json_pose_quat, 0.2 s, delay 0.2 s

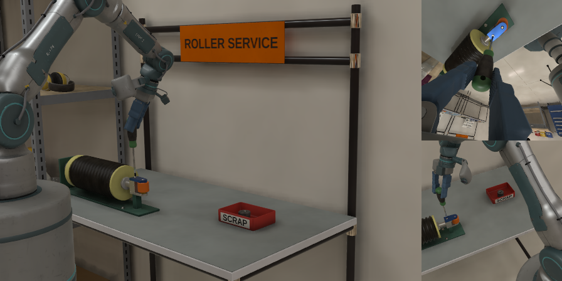R 635 17 289, -8 42 -90, -98 -20 -1, 31. Base. Camera -960 -971 573, 90 40 -18, 40 -92 -2
{"arm": {"position": [0.635, 0.017, 0.289], "rotation": [0.141, -0.757, 0.616, 0.168], "gripper": 0.031}, "base": [0.000, 0.000, 0.000]}

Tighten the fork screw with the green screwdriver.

{"arm": {"position": [0.634, 0.031, 0.285], "rotation": [0.192, -0.471, 0.854, 0.112], "gripper": 0.023}}
